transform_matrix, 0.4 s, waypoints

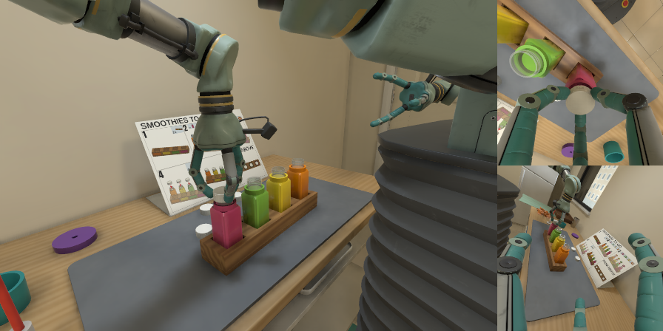R 424 -222 289, 15 99 -8, 99 -15 1, 142, tips 0 -82 147, 71 41 147, -71 41 147. L 367 314 159, 0 0 -100, -100 3 0, 34, tips 0 25 146, 22 -12 146, -22 -12 146. Base. Camera -33 446 346, 86 -40 -31, -44 -90 -5
right matrix: -0.003 0.988 0.152 0.424 0.082 -0.151 0.985 -0.222 0.997 0.015 -0.081 0.289; gripper: 0.142; thumb: 0.000 -0.082 0.147; index: 0.071 0.041 0.147; middle: -0.071 0.041 0.147
left matrix: -0.029 -1.000 0.003 0.367 -1.000 0.029 0.003 0.314 -0.003 -0.003 -1.000 0.159; gripper: 0.034; thumb: 0.000 0.025 0.146; index: 0.022 -0.012 0.146; middle: -0.022 -0.012 0.146
base: 0.000 0.000 0.000

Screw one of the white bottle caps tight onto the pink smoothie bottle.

right matrix: -0.003 0.988 0.152 0.424 0.083 -0.151 0.985 -0.221 0.997 0.016 -0.082 0.289
left matrix: -0.155 -0.988 0.000 0.367 -0.988 0.155 0.000 0.314 0.000 0.000 -1.000 0.160; gripper: 0.040; thumb: 0.000 0.029 0.146; index: 0.024 -0.013 0.146; middle: -0.025 -0.014 0.146
base: 0.000 0.000 0.001
